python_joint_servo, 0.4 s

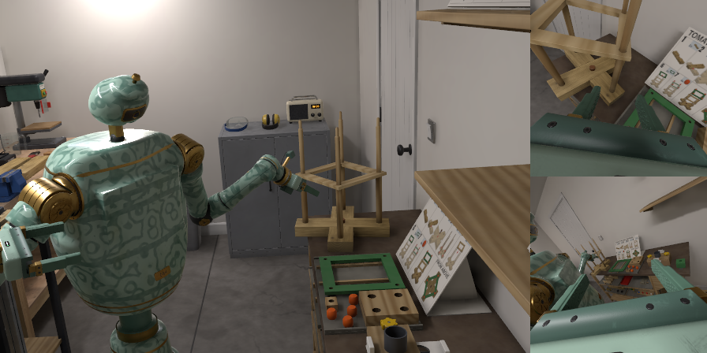R joints -13 48 58 119 -71 103 -63, 285 -361 488, 36 93 -7, 90 -37 -23, 110. L joints -18 23 55 130 38 -99 -118, 241 656 268, 34 74 -58, 91 -42 0, 62. Torso joints 414. Base. Camera 1215 -941 911, -56 77 -30, 82 57 -7
right.servo_j([-0.222, 0.840, 1.015, 2.084, -1.239, 1.797, -1.091])
right.gripper.move(0.110)
left.servo_j([-0.319, 0.406, 0.953, 2.267, 0.662, -1.720, -2.054])
left.gripper.move(0.062)
torso.move(0.414)
base.move(0.000, 0.000, 0.000)

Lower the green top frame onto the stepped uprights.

right.servo_j([-0.222, 0.839, 1.015, 2.084, -1.239, 1.797, -1.092])
left.servo_j([-0.187, 0.373, 0.631, 2.275, 0.473, -1.779, -1.942])
base.move(0.000, 0.000, -0.001)
